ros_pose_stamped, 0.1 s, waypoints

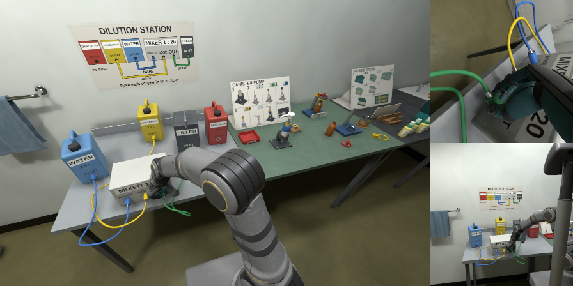R 452 237 48, 34 -30 -89, -1 95 -32, 11, tips 13 25 105, 21 50 105, 5 50 105. Base. Camera 19 136 658, 73 -21 -65, -27 -96 0
pose: {position: {x: 0.4519, y: 0.2374, z: 0.0482}, orientation: {x: -0.035, y: 0.972, z: -0.161, w: 0.167}}
gripper: {position: 0.0115}
thumb: {thumb_x: 0.0133, thumb_y: 0.0255, thumb_z: 0.1046}
index: {index_x: 0.0207, index_y: 0.0495, index_z: 0.1050}
middle: {middle_x: 0.0051, middle_y: 0.0496, middle_z: 0.1046}
base: {forward: 0.0000, left: 0.0000, turn_left: 0.000}

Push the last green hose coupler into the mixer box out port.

pose: {position: {x: 0.4544, y: 0.2361, z: 0.0461}, orientation: {x: -0.026, y: 0.985, z: -0.061, w: 0.157}}
gripper: {position: 0.0000}
thumb: {thumb_x: 0.0134, thumb_y: 0.0529, thumb_z: 0.0925}
index: {index_x: 0.0178, index_y: 0.0363, index_z: 0.0994}
middle: {middle_x: 0.0046, middle_y: 0.0405, middle_z: 0.1012}
base: {forward: -0.0010, left: 0.0000, turn_left: 0.000}
